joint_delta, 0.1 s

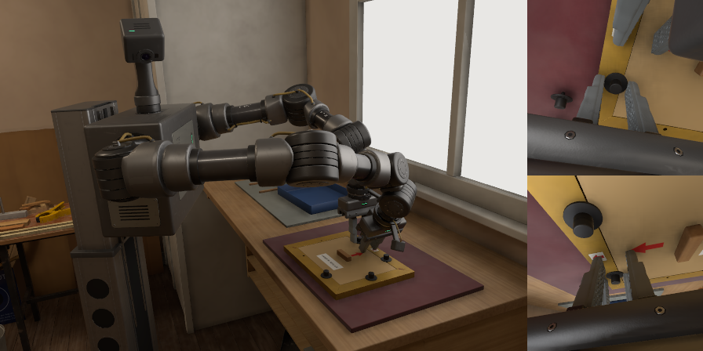R joints 94 8 -117 60 -46 44 41, 604 -20 43, -22 51 -83, -90 -43 -2, 26. L joints 101 -2 -117 69 -68 20 98, 587 39 43, 0 0 -100, -90 -43 0, 26. Torso joints 673. Base. Camera 414 -1068 556, -7 96 -28, 100 6 -5

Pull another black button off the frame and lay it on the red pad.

R488485488479500509497501 L499499498494501502495474 T499 B500500500
